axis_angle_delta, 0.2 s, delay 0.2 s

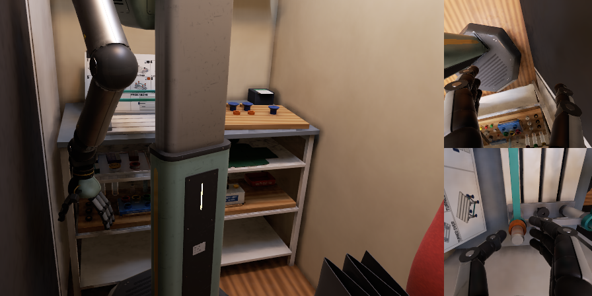R 612 -36 976, -1 0 -100, -94 34 0, 40, tips 0 -29 145, 23 27 147, 0 28 147, -23 28 147. L 75 252 671, 0 2 -100, 66 75 1, 126, tips 0 76 145, 23 -74 147, 0 -74 147, -23 -74 147. Base. Camera -929 575 1301, 71 -61 -35, -63 -78 6

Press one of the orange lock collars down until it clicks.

right position: 0.0 0.0 0.0; gripper: 2.7; thumb: 0.0 0.7 0.0; index: 0.0 -0.7 0.0; middle: 0.0 -0.7 0.0; ring: 0.0 -0.7 0.0
base: 0.0 0.0 0.0
